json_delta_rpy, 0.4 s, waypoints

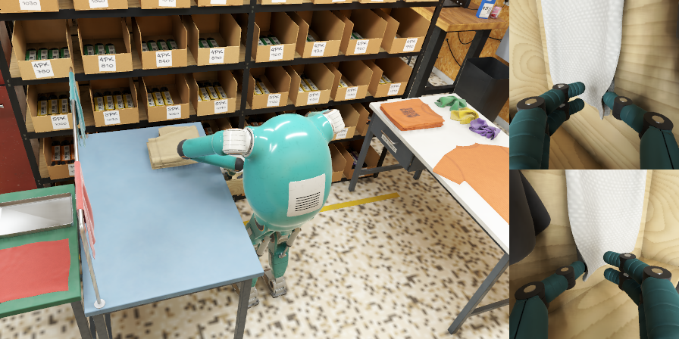R 380 -92 678, 67 -5 -74, 73 -6 68, 22, tips 0 -20 145, 12 19 147, -12 19 147. L 400 101 677, 68 -6 -73, -73 8 -68, 22, tips 0 20 145, 12 -19 147, -12 -19 147. Base. Camera -1275 877 2279, 66 -38 -65, -42 -90 10

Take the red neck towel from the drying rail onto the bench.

{"right": {"position": {"x": -23.3, "y": 1.0, "z": 19.3}, "rotation": {"roll": 0.9, "pitch": 9.1, "yaw": 0.1}, "thumb": {"thumb_x": 0.0, "thumb_y": -0.1, "thumb_z": 0.0}, "index": {"index_x": 0.0, "index_y": 0.9, "index_z": 0.3}, "middle": {"middle_x": 0.0, "middle_y": 0.8, "middle_z": 0.0}}, "left": {"position": {"x": -23.2, "y": 3.6, "z": 20.2}, "rotation": {"roll": 0.6, "pitch": 9.1, "yaw": 0.1}, "thumb": {"thumb_x": 0.0, "thumb_y": 0.7, "thumb_z": 0.0}, "index": {"index_x": 0.0, "index_y": -0.3, "index_z": -0.1}, "middle": {"middle_x": 0.0, "middle_y": -0.1, "middle_z": 0.1}}, "base": {"forward": 0.1, "left": 0.1, "turn_left": 0.0}}
